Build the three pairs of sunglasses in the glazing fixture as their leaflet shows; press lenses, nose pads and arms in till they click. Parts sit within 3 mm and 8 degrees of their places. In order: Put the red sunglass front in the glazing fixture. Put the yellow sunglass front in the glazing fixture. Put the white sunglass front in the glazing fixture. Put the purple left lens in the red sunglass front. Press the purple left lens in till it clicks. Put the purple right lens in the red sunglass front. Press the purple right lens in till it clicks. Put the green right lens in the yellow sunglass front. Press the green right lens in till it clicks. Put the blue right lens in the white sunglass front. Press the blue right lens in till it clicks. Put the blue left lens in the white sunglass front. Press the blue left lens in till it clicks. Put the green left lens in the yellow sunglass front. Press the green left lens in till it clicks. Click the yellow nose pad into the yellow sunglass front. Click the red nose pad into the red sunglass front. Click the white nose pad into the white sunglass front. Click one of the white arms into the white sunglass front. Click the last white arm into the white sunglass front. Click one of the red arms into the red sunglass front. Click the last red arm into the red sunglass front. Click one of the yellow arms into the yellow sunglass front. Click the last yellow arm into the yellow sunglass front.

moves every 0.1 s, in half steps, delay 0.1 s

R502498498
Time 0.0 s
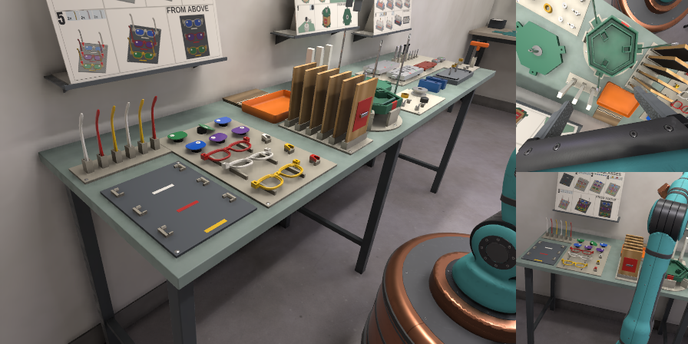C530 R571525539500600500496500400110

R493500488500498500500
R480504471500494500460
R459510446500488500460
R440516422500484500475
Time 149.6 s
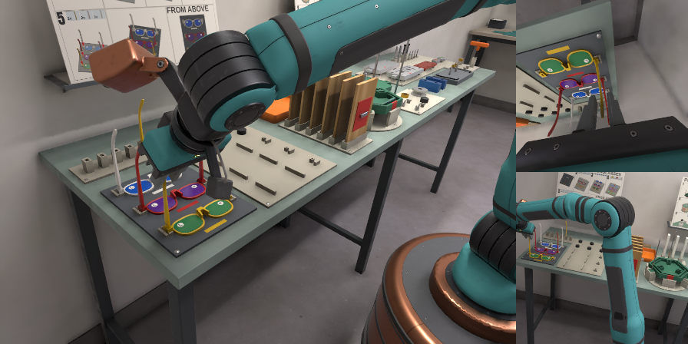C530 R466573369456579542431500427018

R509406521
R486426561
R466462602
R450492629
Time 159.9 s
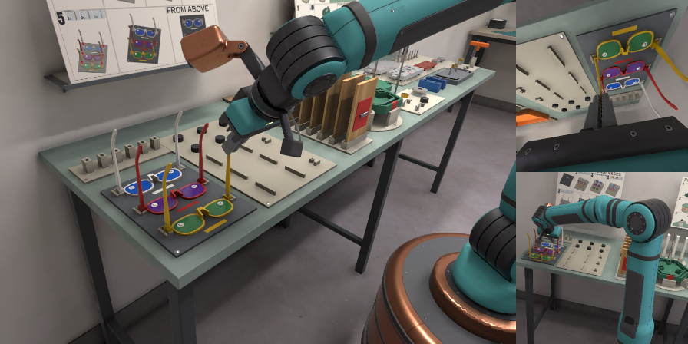C530 R489573395456580541432499427003

R502504500
hold
hold
R502504502
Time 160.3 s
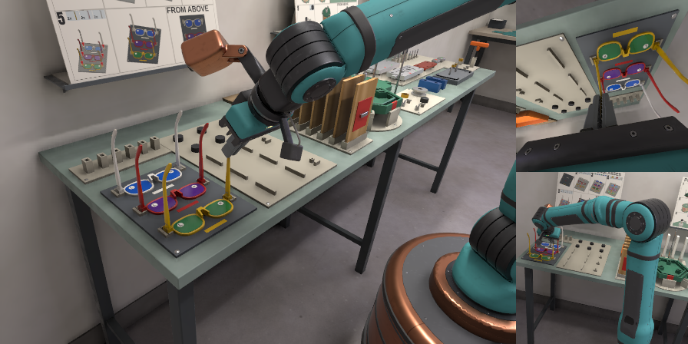C530 R489574394455580541432499427003

R502508502
R502512500
R502516500
hold
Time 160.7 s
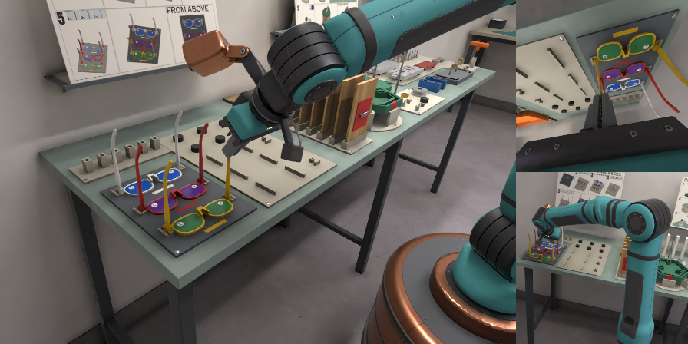C530 R490575394455579541432499427003

R500514502
hold
hold
R500506502
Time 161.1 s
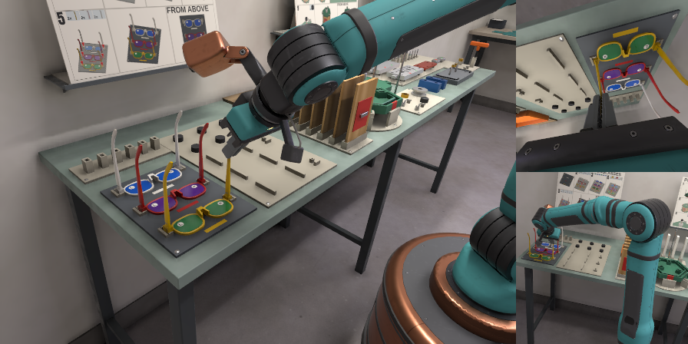C530 R490575394455579541432499427003

R500498502498500498515
hold
R502496502
hold
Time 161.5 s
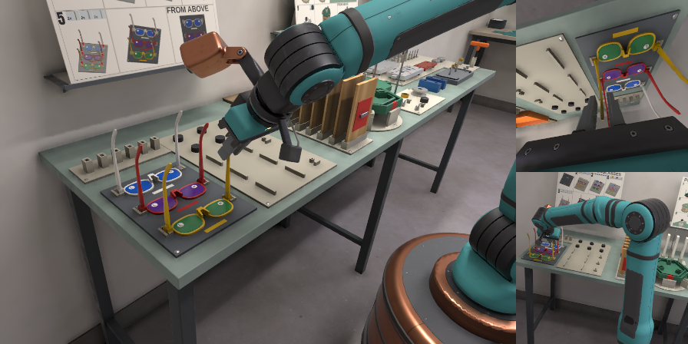C530 R489575394456580541432500427018

hold
hold
hold
R506476496
R513452491500500500525
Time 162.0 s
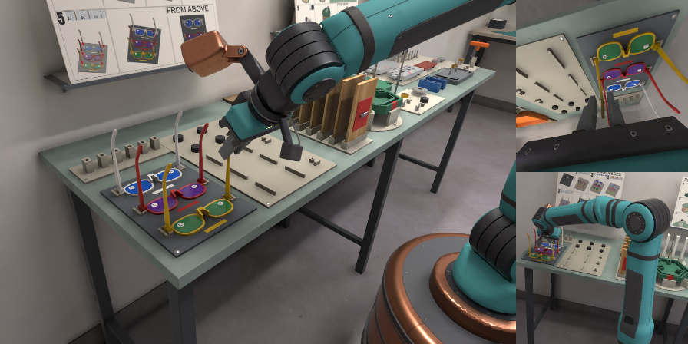C530 R489575394456580541432499427018

R519420485
R523402481500500500540
R523394479500500500536
R523402481
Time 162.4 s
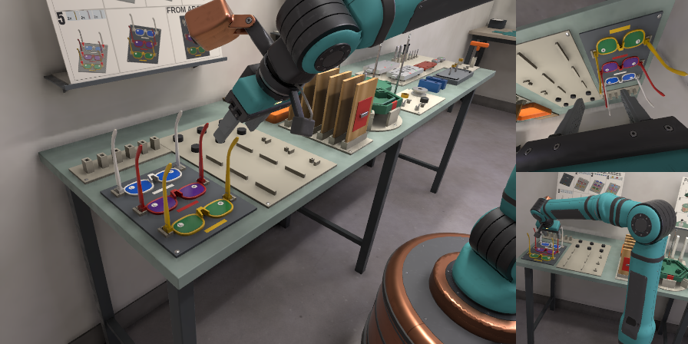C530 R492561392456580541432499427075

R515436489
R508468494
R502492500
hold
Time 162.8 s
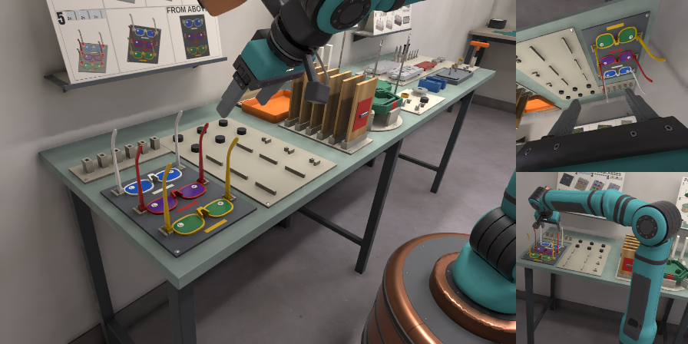C530 R495551389456580541432500427079

hold
hold
hold
hold
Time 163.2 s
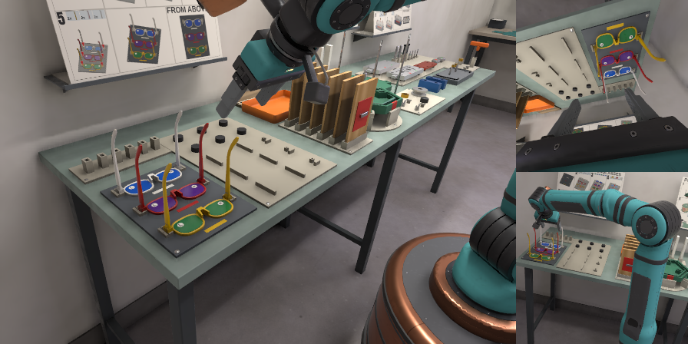C530 R495551389456580541432500427079

hold
hold
hold
hold
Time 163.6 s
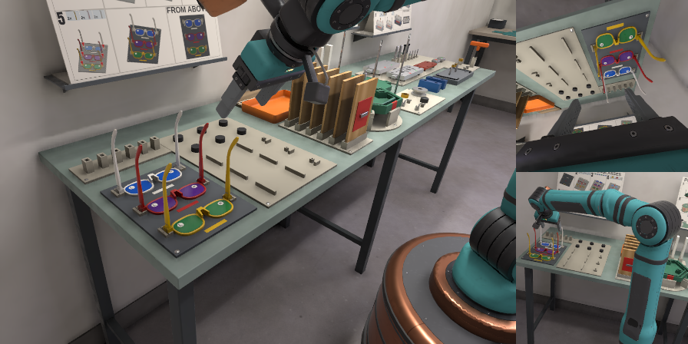C530 R495551389456580541432500427079

done
